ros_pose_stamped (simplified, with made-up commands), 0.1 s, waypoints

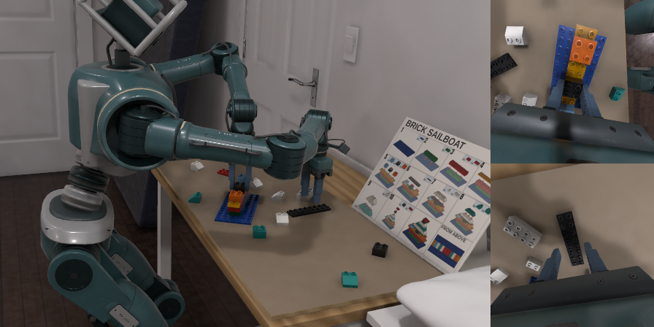R 520 -79 62, 0 1 -100, 21 -98 -1, 46. L 332 -28 81, 1 0 -100, -91 41 -1, 31. Base. Camera -66 -1416 650, 27 91 -33, 96 -27 5
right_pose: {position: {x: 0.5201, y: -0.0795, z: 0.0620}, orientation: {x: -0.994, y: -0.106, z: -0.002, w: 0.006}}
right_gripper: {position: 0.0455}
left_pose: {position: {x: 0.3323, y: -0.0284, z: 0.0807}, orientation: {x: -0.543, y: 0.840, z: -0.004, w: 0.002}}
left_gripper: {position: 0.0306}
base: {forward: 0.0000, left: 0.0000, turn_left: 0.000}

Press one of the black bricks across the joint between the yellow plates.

right_pose: {position: {x: 0.5199, y: -0.0801, z: 0.0609}, orientation: {x: -0.994, y: -0.109, z: 0.000, w: 0.007}}
left_pose: {position: {x: 0.3327, y: -0.0275, z: 0.0692}, orientation: {x: -0.542, y: 0.840, z: 0.000, w: 0.001}}
left_gripper: {position: 0.0206}
base: {forward: 0.0004, left: 0.0001, turn_left: -0.001}
